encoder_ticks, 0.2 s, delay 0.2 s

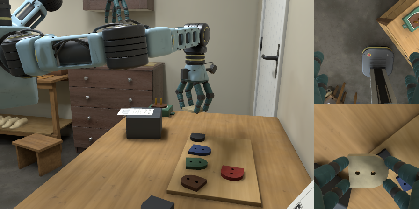R joints 101 60 -96 83 -86 94 -68, 522 -367 105, 0 -1 -100, 2 -100 1, 47, tips 19 -31 131, 19 32 131, -19 32 131, -19 -33 131. L joints 140 5 -138 36 -30 111 -70, 528 156 385, 0 0 -100, 0 -100 0, 112, tips 19 66 131, 19 -66 131, -19 -66 131, -19 66 131. Torso joints 589. Base. Camera -64 -1004 335, 55 79 -25, 82 -57 0
3193,2728,956,2995,1075,3117,1279,47,19,-31,131,19,32,131,-19,32,131,-19,-33,131,3643,2101,474,2458,1701,3313,1256,112,19,66,131,19,-66,131,-19,-66,131,-19,66,131,589,0,0,2048

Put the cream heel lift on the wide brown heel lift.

3166,2531,984,2958,1085,3103,1249,32,19,-29,130,19,28,130,-19,27,130,-19,-28,130,3644,2101,475,2459,1702,3312,1257,112,19,66,131,19,-66,131,-19,-66,131,-19,66,131,589,0,0,2048
